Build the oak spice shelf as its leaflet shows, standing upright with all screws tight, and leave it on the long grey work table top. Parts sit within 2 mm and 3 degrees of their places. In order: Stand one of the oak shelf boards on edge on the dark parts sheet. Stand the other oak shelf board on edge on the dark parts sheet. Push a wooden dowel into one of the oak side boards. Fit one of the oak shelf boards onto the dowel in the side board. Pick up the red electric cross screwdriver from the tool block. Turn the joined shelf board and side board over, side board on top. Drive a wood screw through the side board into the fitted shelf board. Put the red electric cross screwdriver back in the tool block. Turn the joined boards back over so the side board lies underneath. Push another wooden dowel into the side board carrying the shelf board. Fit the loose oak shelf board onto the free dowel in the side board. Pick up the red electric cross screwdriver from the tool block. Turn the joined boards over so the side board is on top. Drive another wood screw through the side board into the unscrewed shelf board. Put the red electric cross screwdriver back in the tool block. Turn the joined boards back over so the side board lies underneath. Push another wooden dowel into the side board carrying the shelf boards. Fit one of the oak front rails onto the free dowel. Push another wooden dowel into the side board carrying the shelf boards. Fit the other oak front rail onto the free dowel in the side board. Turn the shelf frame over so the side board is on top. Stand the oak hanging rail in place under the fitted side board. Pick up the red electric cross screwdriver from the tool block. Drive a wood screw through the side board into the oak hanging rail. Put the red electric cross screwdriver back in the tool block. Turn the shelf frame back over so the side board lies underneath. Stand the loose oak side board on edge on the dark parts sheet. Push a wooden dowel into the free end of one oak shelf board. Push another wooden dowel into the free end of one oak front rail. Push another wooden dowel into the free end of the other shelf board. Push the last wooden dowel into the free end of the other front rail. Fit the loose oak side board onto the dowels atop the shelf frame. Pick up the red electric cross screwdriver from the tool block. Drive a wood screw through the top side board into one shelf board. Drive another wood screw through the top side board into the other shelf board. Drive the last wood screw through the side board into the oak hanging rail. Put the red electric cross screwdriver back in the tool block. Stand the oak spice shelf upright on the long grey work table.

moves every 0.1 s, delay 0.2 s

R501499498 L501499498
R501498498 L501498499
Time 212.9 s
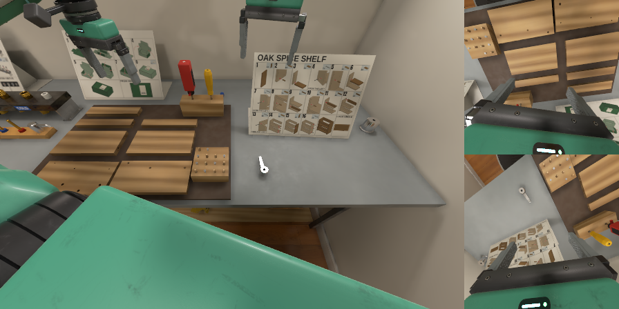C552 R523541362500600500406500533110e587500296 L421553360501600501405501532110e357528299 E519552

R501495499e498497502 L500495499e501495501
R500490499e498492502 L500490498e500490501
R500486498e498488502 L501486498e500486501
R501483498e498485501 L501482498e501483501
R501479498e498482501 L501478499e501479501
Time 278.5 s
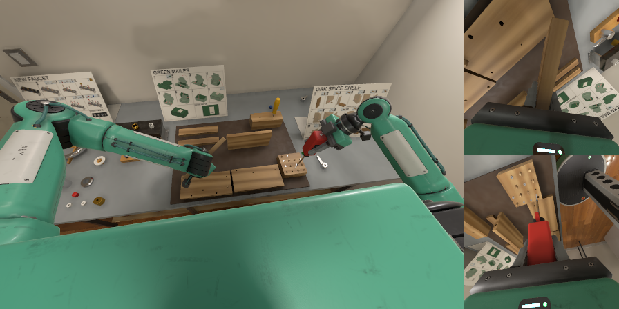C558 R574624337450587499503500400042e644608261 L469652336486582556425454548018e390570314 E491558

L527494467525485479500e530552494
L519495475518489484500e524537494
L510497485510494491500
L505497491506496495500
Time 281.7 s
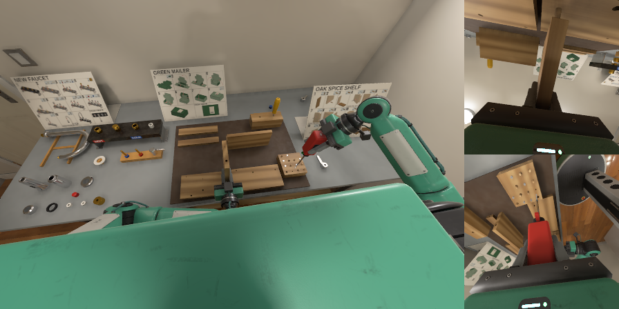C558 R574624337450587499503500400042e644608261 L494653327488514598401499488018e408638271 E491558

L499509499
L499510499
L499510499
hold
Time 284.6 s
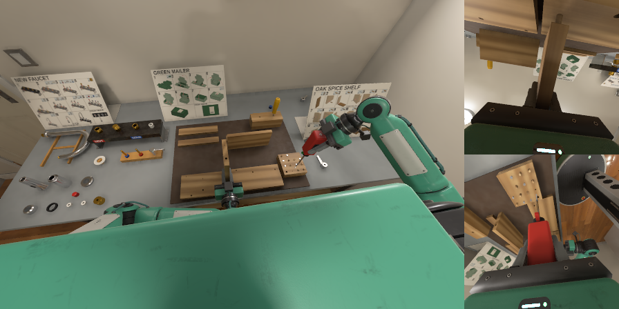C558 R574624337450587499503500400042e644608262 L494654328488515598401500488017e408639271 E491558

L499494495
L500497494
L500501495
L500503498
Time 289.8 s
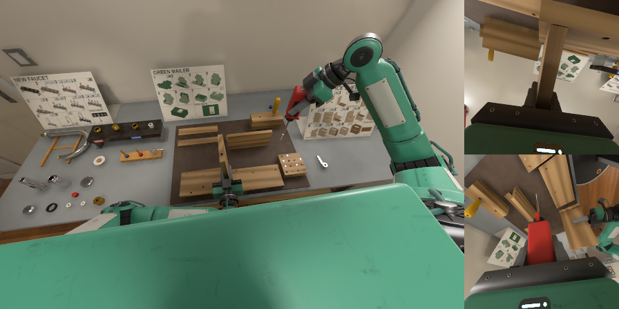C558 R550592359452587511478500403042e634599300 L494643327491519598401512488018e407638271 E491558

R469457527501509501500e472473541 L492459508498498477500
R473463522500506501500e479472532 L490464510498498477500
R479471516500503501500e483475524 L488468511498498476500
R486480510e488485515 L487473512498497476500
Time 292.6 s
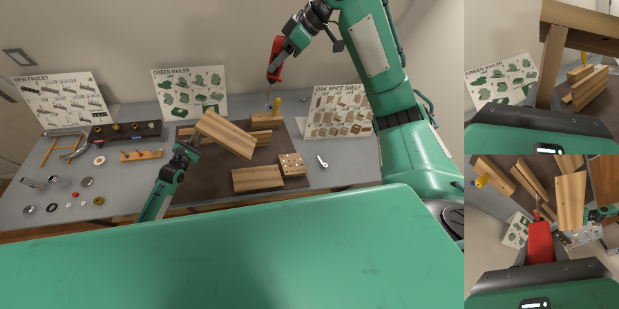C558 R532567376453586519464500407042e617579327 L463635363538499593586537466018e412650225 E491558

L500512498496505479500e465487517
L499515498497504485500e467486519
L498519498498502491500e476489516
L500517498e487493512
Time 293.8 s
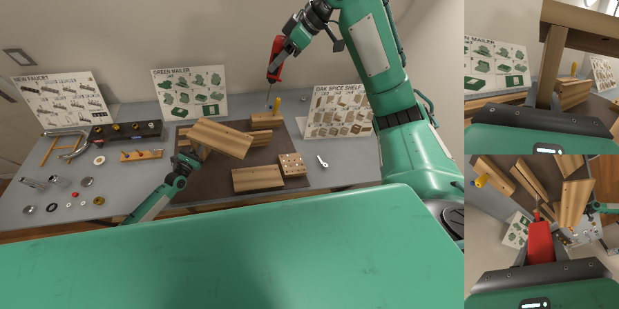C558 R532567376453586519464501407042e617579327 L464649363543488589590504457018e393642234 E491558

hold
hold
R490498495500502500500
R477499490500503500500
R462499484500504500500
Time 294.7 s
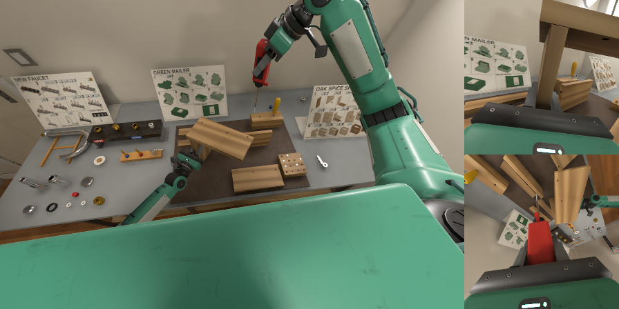C558 R518567371454586521458500409042e608579332 L463649363543488589590504457018e393642234 E491558

R447499477500506500500e461489518
R447499477500506501500
R447499478500506501500
R447499477500506500500
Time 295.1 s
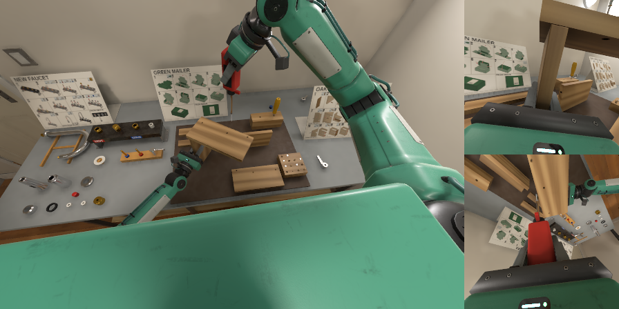C558 R495568362457587526449500414042e593575341 L464649363543487589590504457018e393642234 E491558

R451500478500505500500e457481510
R469506486500503500500e478485505
R490511494e497497501 Le502501500
R502511498500500501500 L502500500498500500500
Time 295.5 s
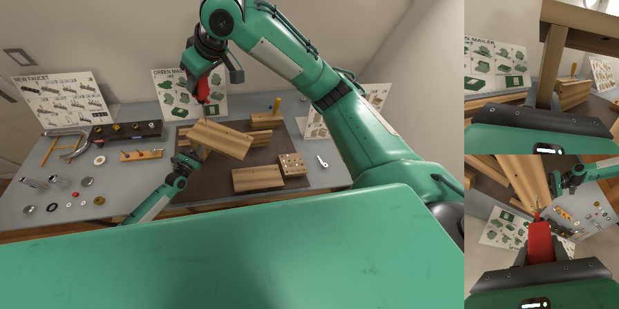C558 R472569352460587529442500419042e573570346 L464649363543487589590503457018e394642234 E491558

R504506499
R502502499
hold
hold
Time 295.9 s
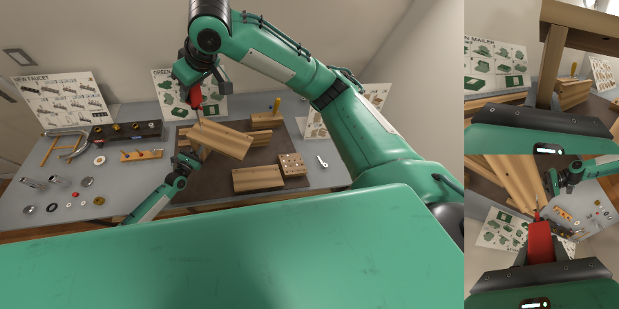C558 R469573351460586530441500420042e571570346 L464649363544488589590504457018e393642234 E491558

hold
hold
hold
hold
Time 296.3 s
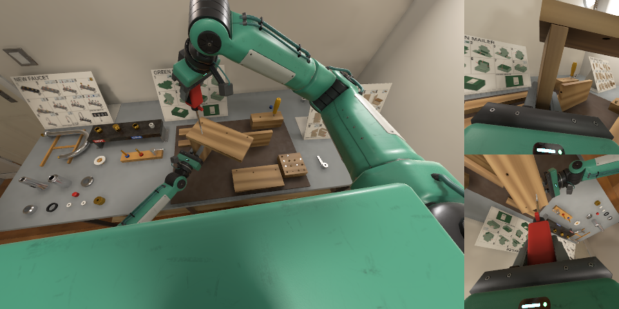C558 R469574351460586530441500419042e572570346 L464649363544487589590503456018e393642234 E491558

hold
R502498499
hold
R502498499
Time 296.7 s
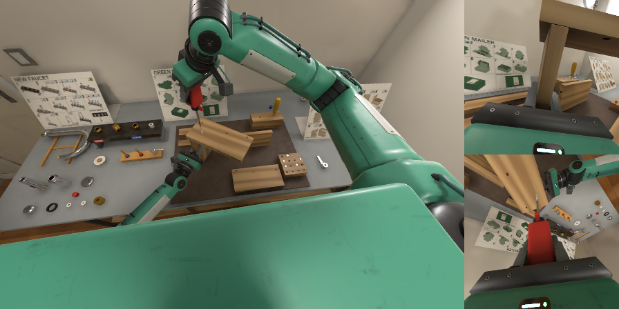C558 R469574351460586530441500419042e572570346 L464649363544487589590503456018e393642234 E491558

hold
hold
R500499505
R499500511
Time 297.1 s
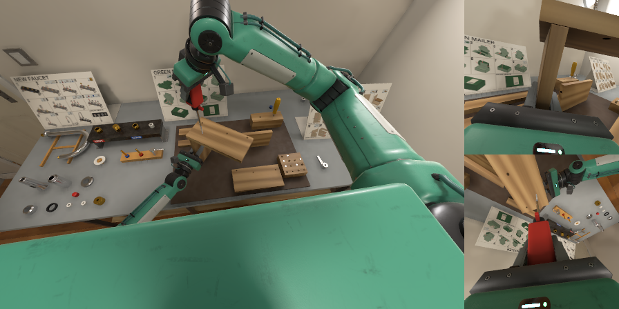C558 R469574351460586530441500419042e572570346 L464649363544487589590503457018e393642234 E491558

R498501519
R497501524
R496501526
R496501525
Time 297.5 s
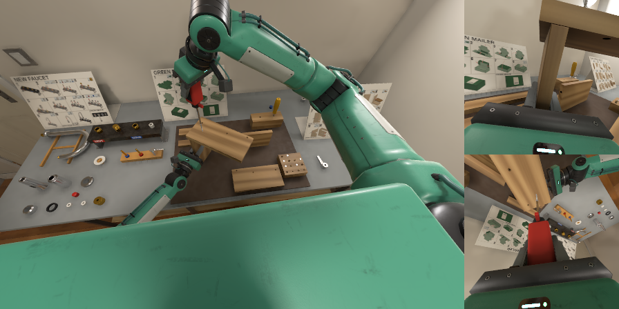C558 R469574356460587530441500419042e572570346 L464649363544487589590503456018e393642234 E491558

R496502521
R497502516
R499503509
R501504503
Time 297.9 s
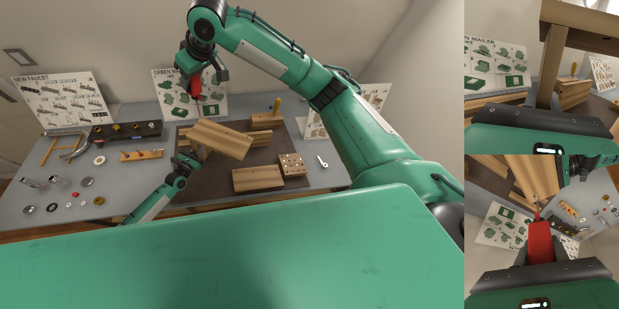C558 R466576367460587530441500419042e571570346 L464649363544487589590503456018e393642234 E491558

R501505499
R501504498
R501502498
R501501499
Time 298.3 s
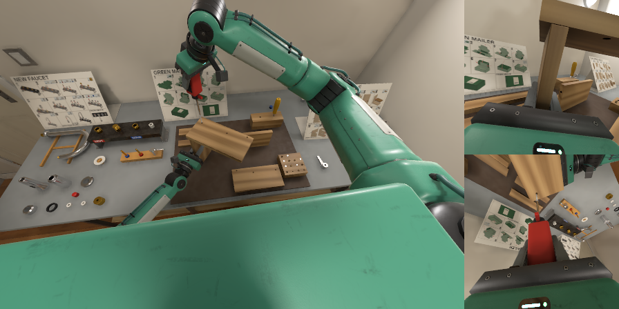C558 R466578370460586530441500419042e571572345 L464649363544488589590503456018e393642234 E491558

R501500499
hold
hold
R501499498
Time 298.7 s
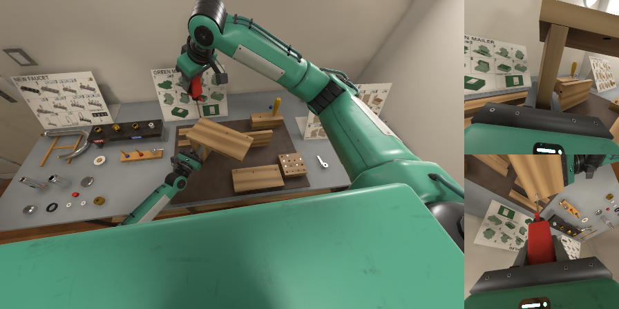C558 R466580370460586530441500419042e571573345 L464649363544488589590503456018e393642234 E491558

hold
R501500498
R501501499
R501501499
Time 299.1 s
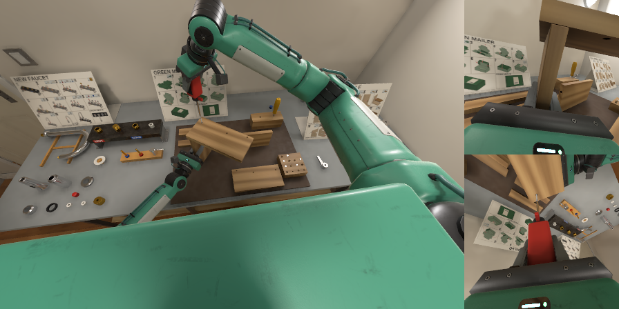C558 R466580370460586530441500419042e571573345 L464649363544488589590503456018e393642234 E491558

R502500499
hold
R501499498
hold
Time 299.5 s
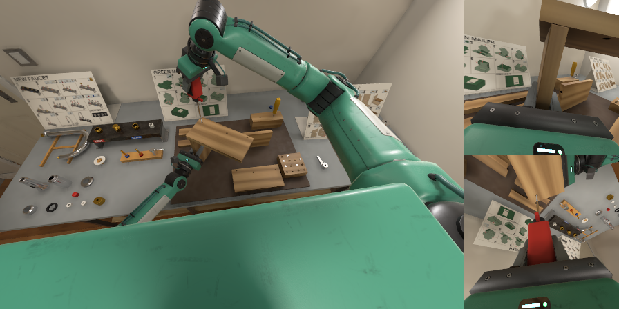C558 R466581370460586530441500419042e571573345 L464649363544488589590503456018e394642234 E491558

hold
hold
R501499499
R501501499
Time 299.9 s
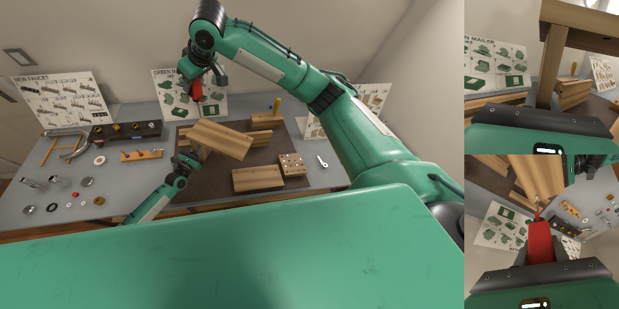C558 R466581370460586530441500419042e571573345 L464649363544488589590503456018e394642234 E491558

R501502499
R501504499
R501504499
R501505499
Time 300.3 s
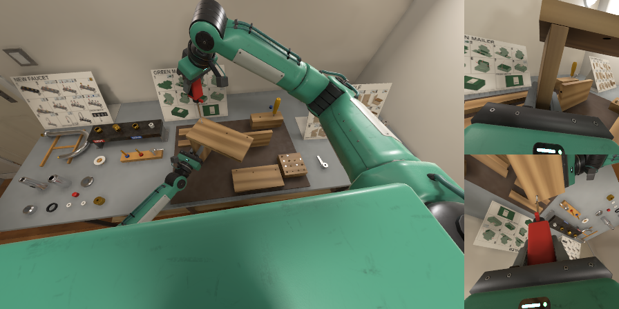C558 R466582370460587530441500419042e571574345 L464649363544488589590503456018e393642234 E491558

R501506499
R500508499
R500509500
R500510501
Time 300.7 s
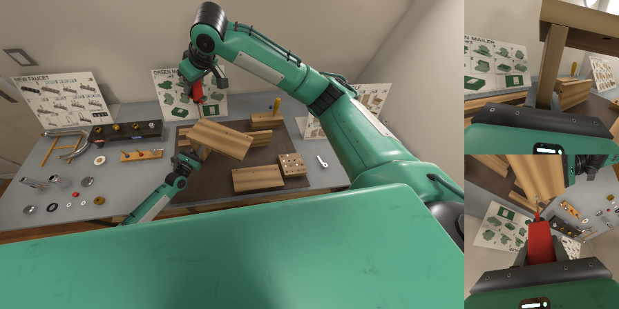C558 R466583370459586530441500419042e572575345 L464649363544488589590503456018e393642235 E491558

R500512501
R499512501
R499513501
hold
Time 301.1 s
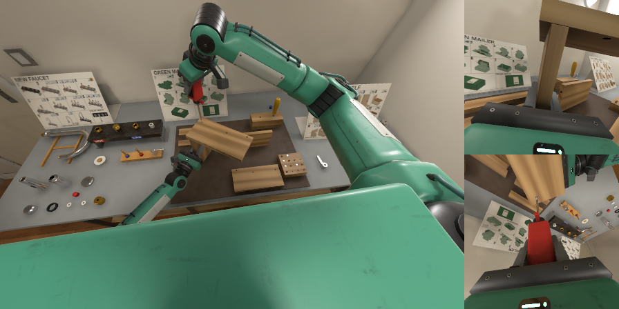C558 R466583370459586530441500419042e572575345 L464649364544488589590503457018e393642235 E491558

hold
hold
hold
hold
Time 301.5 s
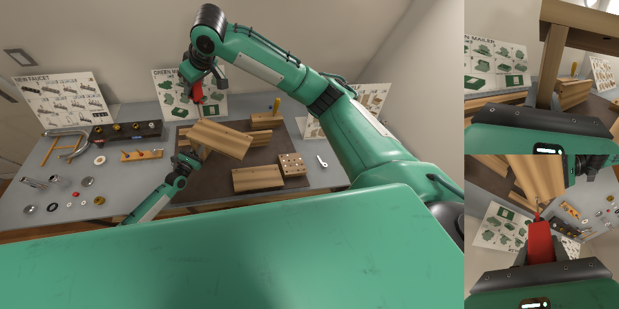C558 R466583370459586530441501419042e572575345 L463649364543488589590503457018e393642235 E491558

hold
R500510501
hold
hold
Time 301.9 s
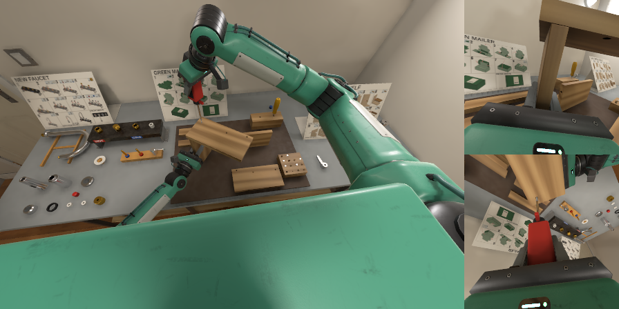C558 R466584370460586530441500419042e572575345 L463649364544488589590503457018e393642235 E491558

hold
hold
hold
hold
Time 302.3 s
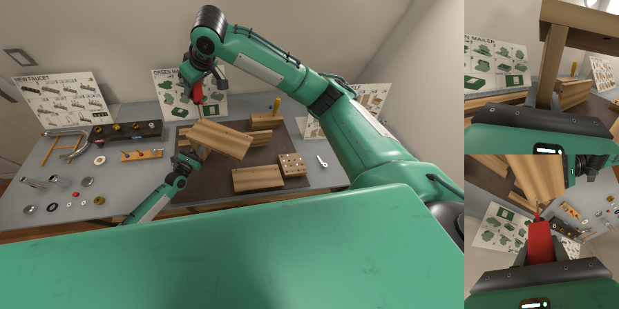C558 R466584370459587530441500419042e572575345 L464649364544488589590503457018e393642235 E491558

R500508501
hold
hold
R500508501
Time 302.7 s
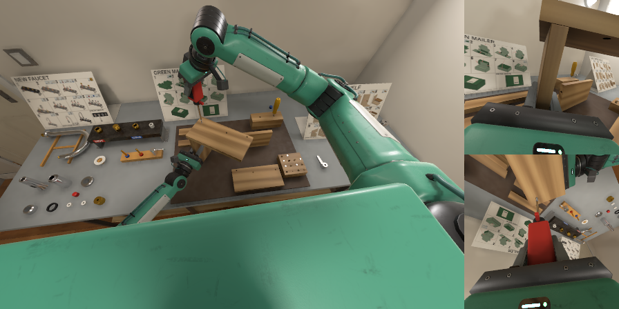C558 R466584370460587529441500419042e572576345 L464649363544488589590503456018e393642235 E491558

R500509501
R500511501
R500513501
R500514501
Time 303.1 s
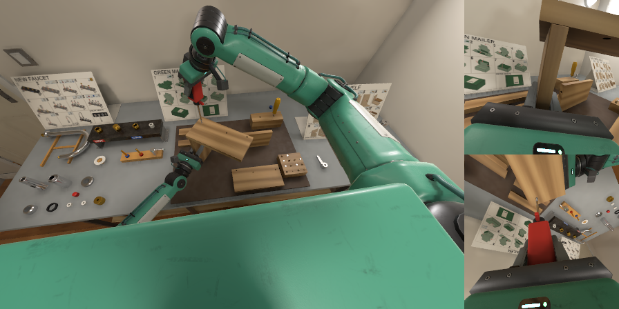C558 R466584370459587529442500419042e572576345 L464649364544488589590503456018e393642235 E491558

R500515501
R500515502
R499515502
R499515502
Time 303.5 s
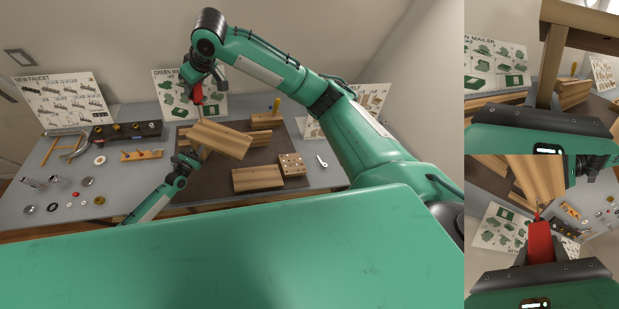C558 R466585370459586530442501419042e572576345 L463650364544488589590503456018e393642235 E491558

R499515502
R500515502
R500515502
R500515502
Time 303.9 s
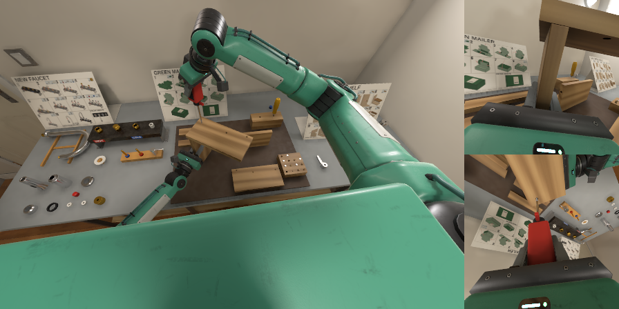C558 R466585371459586530442500419042e572576345 L463649364544488589590503456018e393642236 E491558

hold
R500515502
R500515502
hold
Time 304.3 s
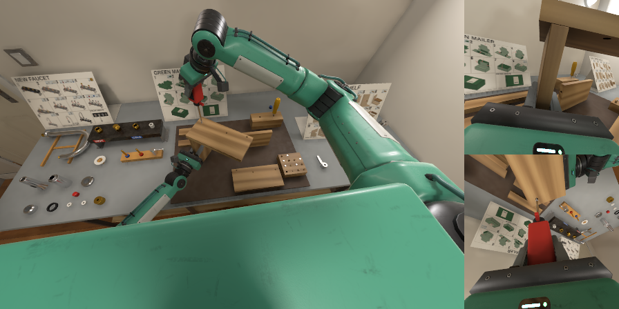C558 R466585371459586529442500419042e572577345 L463649364544488589590503456018e393642236 E491558

R500515502
R499515502
hold
R500515501
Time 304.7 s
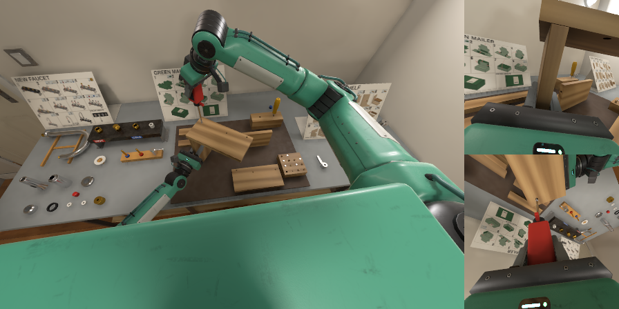C558 R466586371459586529442500419042e572577345 L463649364544488589590503456018e393642236 E491558

R500515502
R500515502
R500515502
R500515502500502500500
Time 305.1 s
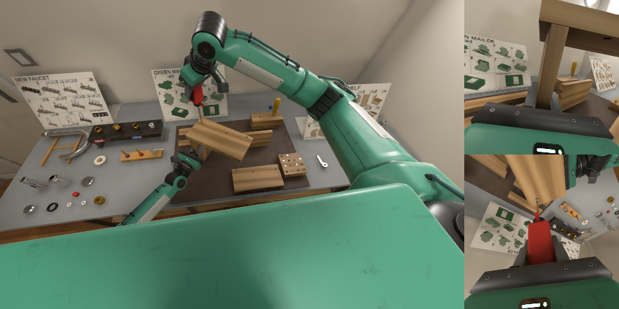C558 R466586371459586530442500419042e572577345 L463649364544488589590503456018e393642236 E491558

R500515502
hold
R500515502
R500515502
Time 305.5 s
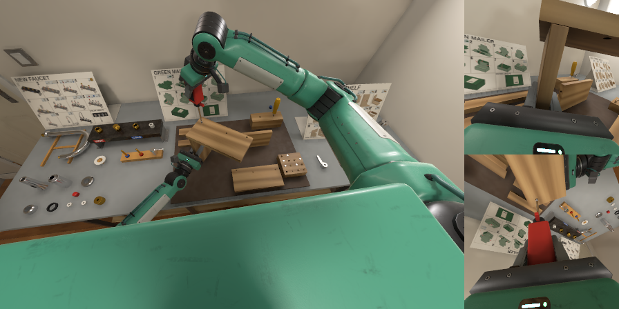C558 R466586371459586529442500419042e572577345 L463649364544488589590503456018e393642236 E491558

hold
R500515501
hold
R499515502
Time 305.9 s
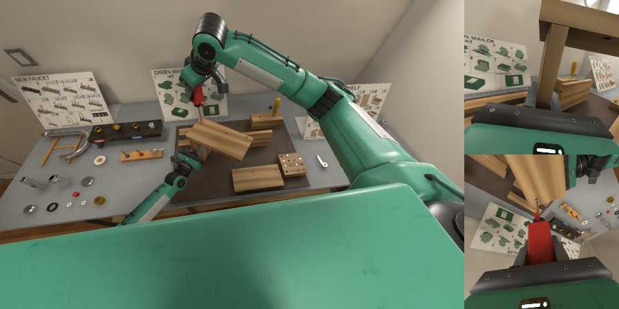C558 R466587371459586529442500419042e572577345 L464649364544488589590503456018e393642236 E491558

R499515502
R500515502
R500515502
R500515502
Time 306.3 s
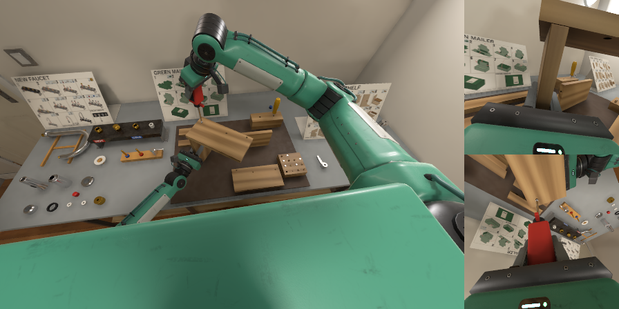C558 R466587371459586529442500419042e572578345 L463649364544488589590503456018e393642236 E491558

hold
R500515502
R500516502
hold
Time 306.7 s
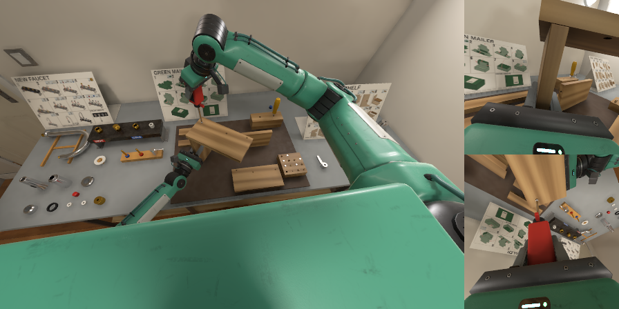C558 R466587371459586529442500419042e572578345 L464649364544488589590503456018e393642236 E491558

hold
hold
R500516502
hold
